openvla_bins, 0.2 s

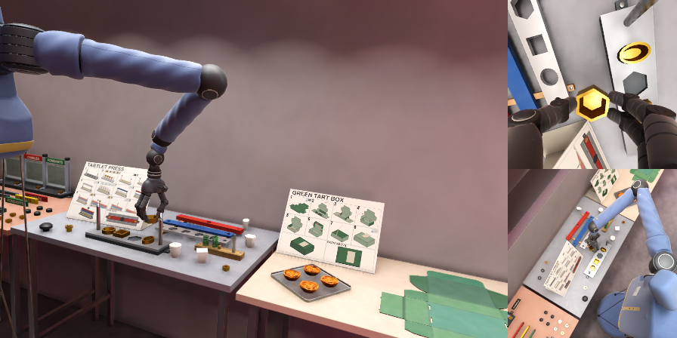R -454 207 1640, -11 97 20, -63 9 -77, 48, tips 0 -35 176, 15 35 178, -15 35 178. Base. Camera 1419, 7 -98 -17

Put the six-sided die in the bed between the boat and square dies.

111 132 94 131 100 122 54 128 128 128 128 128 128 128 128 128 128 128 128
